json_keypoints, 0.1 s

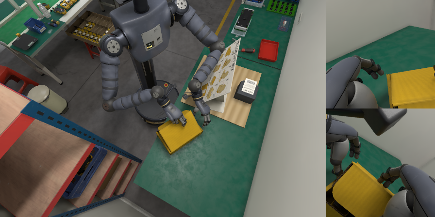R 530 -131 941, 26 4 -96, 96 11 26, 69, tips 14 5 124, 24 89 126, 6 88 125, -10 41 65, -22 39 59. L 600 -27 899, 26 -41 -87, -96 -18 -20, 67, tips 14 -6 125, 24 -88 126, 7 -88 125, -10 -41 66, -21 -40 59. Base. Camera 759 -352 1815, -36 20 -91, 59 80 -6
{"right": {"points": [498.7, -135.3, 1056.4, 487.5, -135.9, 929.0, 572.7, -125.7, 952.5], "thumb": [14.1, 4.7, 124.4], "index": [23.8, 89.4, 125.8], "middle": [6.2, 87.9, 125.2], "ring": [-9.6, 40.7, 65.3], "little": [-21.5, 39.1, 59.0]}, "left": {"points": [568.5, 21.9, 1004.0, 558.3, -35.0, 890.1, 642.0, -19.1, 908.0], "thumb": [14.5, -5.9, 124.5], "index": [23.6, -88.1, 125.8], "middle": [6.7, -88.0, 125.5], "ring": [-10.0, -40.7, 65.7], "little": [-21.1, -39.5, 59.1]}, "base": [0.0, 0.0, 0.000]}

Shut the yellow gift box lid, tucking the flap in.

{"right": {"points": [507.9, -135.7, 1042.2, 505.7, -136.1, 916.9, 574.5, -127.8, 936.4], "thumb": [15.1, 11.7, 124.4], "index": [23.8, 86.4, 125.8], "middle": [6.2, 83.9, 125.2], "ring": [-9.6, 40.7, 62.4], "little": [-20.5, 39.1, 56.3]}, "left": {"points": [569.0, 18.9, 993.2, 560.3, -37.1, 878.9, 643.5, -21.1, 897.6], "thumb": [15.7, -5.7, 125.3], "index": [23.5, -88.3, 125.8], "middle": [6.7, -87.5, 125.5], "little": [-21.6, -39.6, 58.5]}}
